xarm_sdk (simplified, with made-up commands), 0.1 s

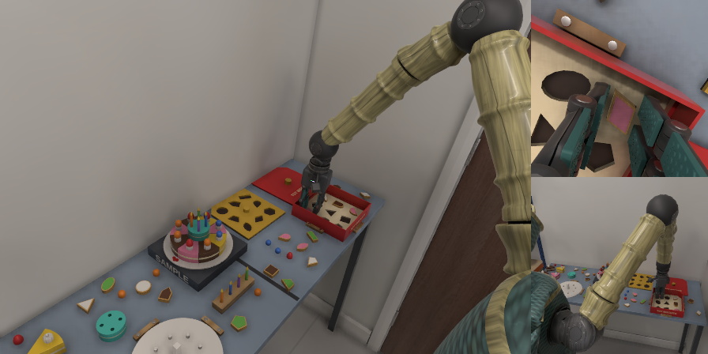R 664 -451 27, 0 0 -100, 97 23 1, 30. Base. Camera 224 387 714, 51 -67 -53, -75 -65 10
arm.set_servo_cartesian([663.7, -451.4, 27.4, 179.7, -0.1, 103.5])
arm.set_gripper_position(230)
base.move(0.0, 0.0, 0.0)

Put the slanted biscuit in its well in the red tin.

arm.set_servo_cartesian([663.9, -451.7, 30.7, 179.7, -0.2, 103.5])
base.move(0.1, 0.0, 0.0)
